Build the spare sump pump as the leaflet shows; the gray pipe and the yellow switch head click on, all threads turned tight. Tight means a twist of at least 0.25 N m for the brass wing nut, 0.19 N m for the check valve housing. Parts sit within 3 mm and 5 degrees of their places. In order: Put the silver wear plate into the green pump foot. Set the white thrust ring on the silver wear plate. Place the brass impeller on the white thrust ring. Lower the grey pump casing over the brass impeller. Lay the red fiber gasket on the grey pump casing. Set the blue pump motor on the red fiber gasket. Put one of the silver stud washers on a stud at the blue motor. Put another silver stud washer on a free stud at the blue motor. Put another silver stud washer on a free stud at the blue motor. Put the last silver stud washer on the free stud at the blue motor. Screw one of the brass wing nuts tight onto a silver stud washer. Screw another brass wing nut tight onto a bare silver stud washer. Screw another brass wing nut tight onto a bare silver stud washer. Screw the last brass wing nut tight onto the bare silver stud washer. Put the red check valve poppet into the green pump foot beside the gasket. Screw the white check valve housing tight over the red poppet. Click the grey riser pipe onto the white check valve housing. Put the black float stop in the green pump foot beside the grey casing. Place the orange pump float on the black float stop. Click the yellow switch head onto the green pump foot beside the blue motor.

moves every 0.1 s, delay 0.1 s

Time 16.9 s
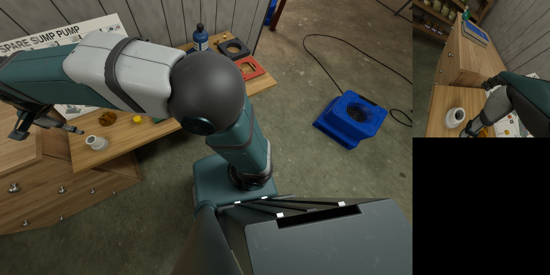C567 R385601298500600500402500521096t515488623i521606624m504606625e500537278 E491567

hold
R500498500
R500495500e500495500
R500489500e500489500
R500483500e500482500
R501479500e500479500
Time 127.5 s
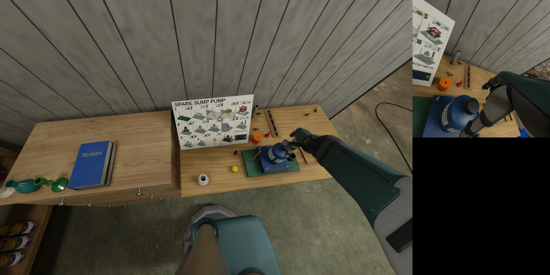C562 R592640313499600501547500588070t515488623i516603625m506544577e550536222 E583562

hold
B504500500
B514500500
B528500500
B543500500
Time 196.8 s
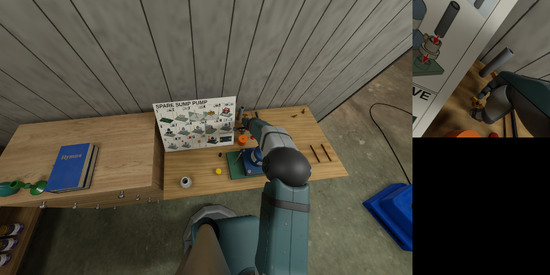C562 R558694364499600493515507599012t515528624i515566625m506543574e548584271 E583562

Rt500504500i500496500
Ri500496500
Rt500503500i500495500
Rt500504500i501495500
Rt500501499i500498499
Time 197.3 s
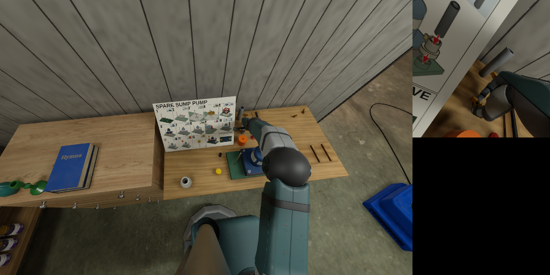C562 R558694364499600493515507599005t515532624i515561626m506543574e548584271 E583562

Rt500506498i501494498m500500498
Rt501512496i502489496m500500497
Rt501513496i502488496m500500497
Rt501510497i501490497m500500497
Rt500505499i500495498m500500497
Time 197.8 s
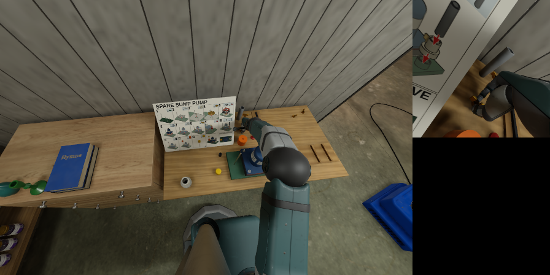C562 R558694364499600493515507599002t515534623i516559625m506544571e548584271 E583562

Rm500500497
Rt501505499m500500497
R500499500i501495499m500500497
R500494499
R500487498m500500497
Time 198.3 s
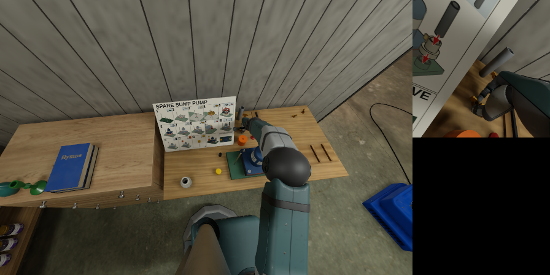C562 R558694364499600493515507599003t515533624i516559625m506544567e548584271 E583562

R502479493
R505473488500501500500
R508464481500502500500
R509457476500502500500
R510452474500503500500t501507498i501493498m500501499
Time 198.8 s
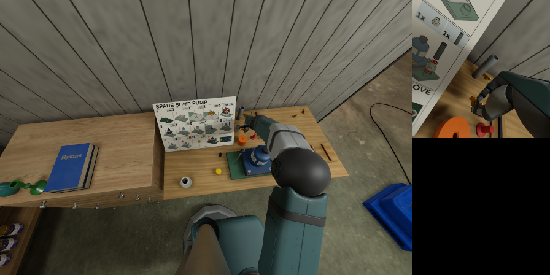C562 R561681358499600494517506598003t516533624i516559625m506544564e548573266 E583562

R512452473499503500500t501509497i501491497
R514453472499503500500t501511497i501490497m500501499
R516456470499504500500t501512497i502488496
R523463468499506500500t501513496i502487495
R531471465499507500500t501514496i502485495
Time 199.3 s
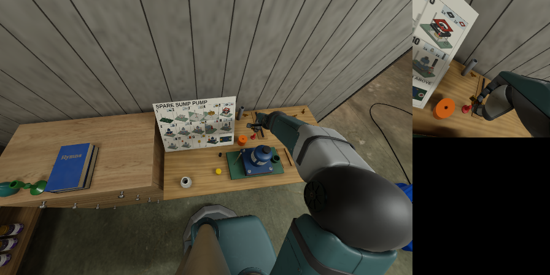C562 R567657344499600494523506597002t516535624i516559625m506545563e548553250 E583562

R539483464499509500500
R541492463499509500500t501514495
R536498458499509500500
R528500452500508500500
R515500447500507500500
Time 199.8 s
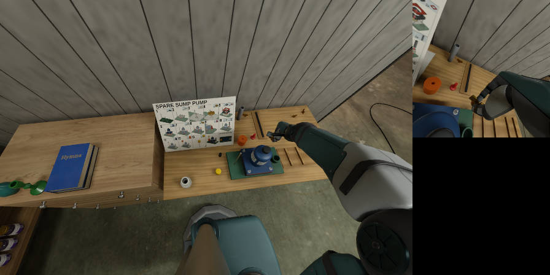C562 R585651324497600494538507592001t516535624i516559625m506545563e552543236 E583562

R504502445499505500500
R497511449499504500500
R495522457499503500500
R496533471t501511496i502488495m500500499
R498539484t500506498i501492497
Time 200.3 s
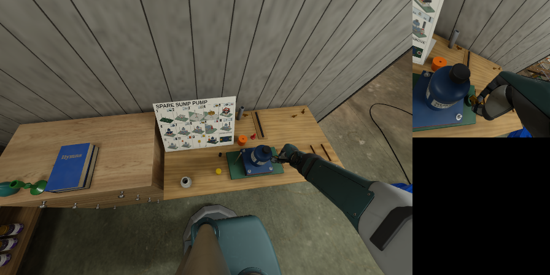C562 R585657300497600494545507589002t516535624i516559625m506545563e551537224 E583562

R500535493t500504499i501494498
R501525498m500500501
R500512499t501506498
hold
R500500500
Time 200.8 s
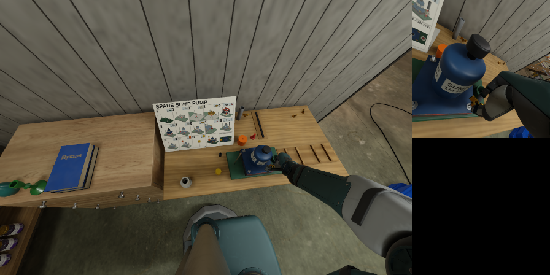C562 R585670297497600493545507589003t516534624i516559625m507545563e555541231 E583562

hold
hold
R502502499501500499500
R503504499502500499500
R502505499
R501504500
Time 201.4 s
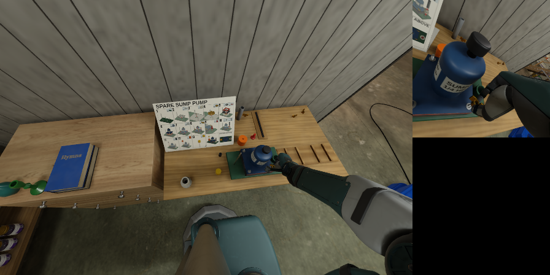C562 R586671297498600495545506589003t516534624i516559625m507545563e556542232 E583562

R500504500500500500500
R500504500
R500504499
R500504499
R500504500
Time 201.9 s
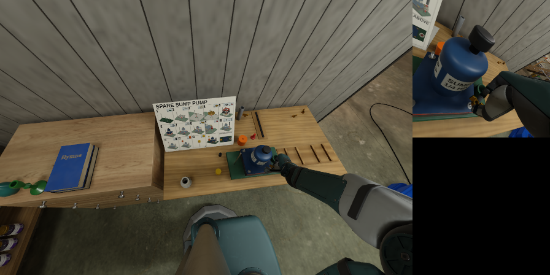C562 R586673297498600495545505589003t516534624i516559625m507545563e557543233 E583562

R500504500
R500504500
R500504500
R500503500
hold
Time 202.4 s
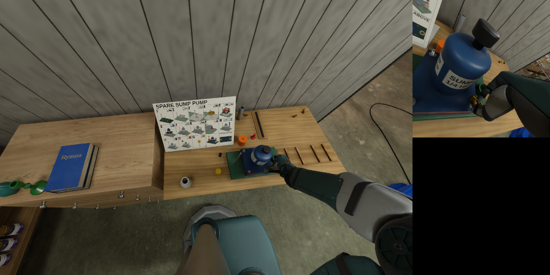C562 R586675297498600495545505589003t516534624i516559625m507545563e557544235 E583562

hold
hold
Rt500503499i500497499
Rt500499500i500499500
Rt500498500i500502500
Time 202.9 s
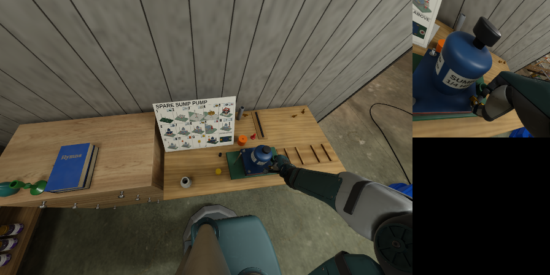C562 R586676297498600495545505589004t516533624i516559625m507545563e558544235 E583562

Rt500496500i500504500
Rt500493500i500508500m500500502
Rm500497504
Rm500499504
Rm500498505
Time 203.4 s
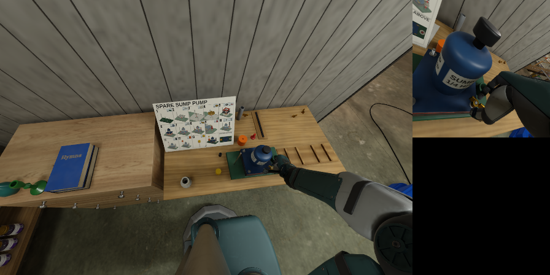C562 R586676297498600495545505589014t515526624i516567625m507543566e558544235 E583562

R500497500m500500507
R500491500
R500487499501501500500t500491501i500509500
R499486498502502500500
R498490497504503500500
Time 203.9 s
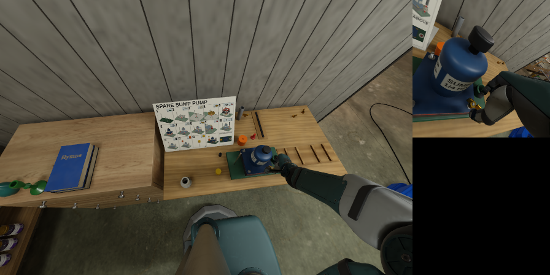C562 R586672297498600496546505589022t515521624i516573626m507543574e556543233 E583562

R497495497506504500500
R497500495508506501500
R496501495509507501500
R496501495508506501500
R497501496506504501500
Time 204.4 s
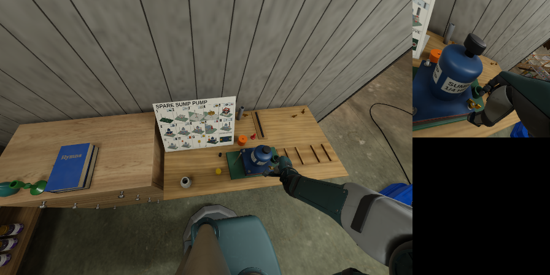C562 R584670295497600509554494584028t515516625i516577626m507543574e555541230 E583562

R499501498504503500500
R500501499502501500500
hold
hold
R500504499
R500509499
